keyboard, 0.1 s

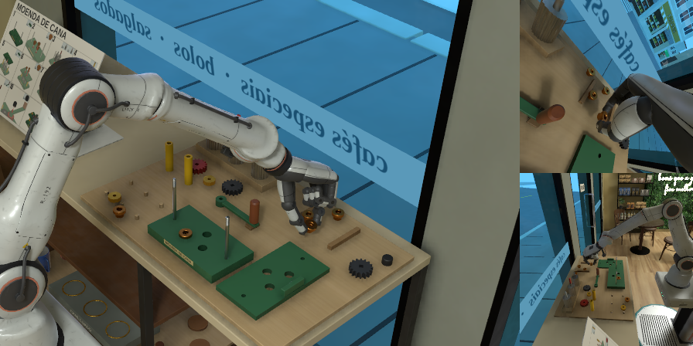R 165 1118 1434, 21 96 -19, 72 -2 69, 11, tips 22 44 176, 22 89 178, 10 64 89, -14 61 80, -31 59 72. Base. Camera 1176, 3 57 82, 100 -5 0

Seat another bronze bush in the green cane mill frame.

> k2 e1 l2 x11
